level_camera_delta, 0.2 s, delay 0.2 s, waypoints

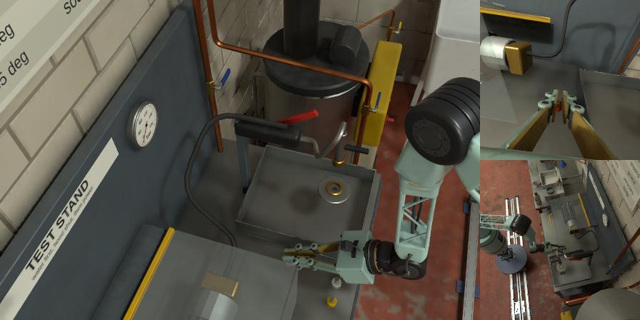R 59 1262 622, -84 47 27, 30 0 95, 10. Camera 1337, -6 79 61, 100 7 0

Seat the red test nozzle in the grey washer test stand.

R519405514499500500490
